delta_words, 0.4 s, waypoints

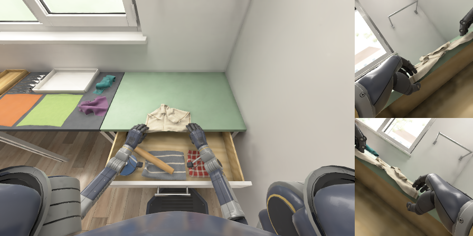R 73 637 350, -28 64 72, -23 -77 60, 48, tips 15 22 124, 21 86 125, 4 84 125, -13 84 122, -28 88 109. L -190 632 351, 29 63 72, -23 78 -58, 29, tips 15 -26 125, 21 -70 126, 4 -70 126, -12 -66 122, -28 -69 110. Base. Head 0 54. Camera 1426, 0 81 58, 100 0 0

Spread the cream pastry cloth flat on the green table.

R left 2 up 4 away 2 tipnear 4 tipright 2 close 30t500510500i500478500m500479501r500479500l500479500 L right 2 up 2 away 2 tipnear 4 tipleft 2 close 15t500493500i500508499m500509499r500506500l500507500 B500500500
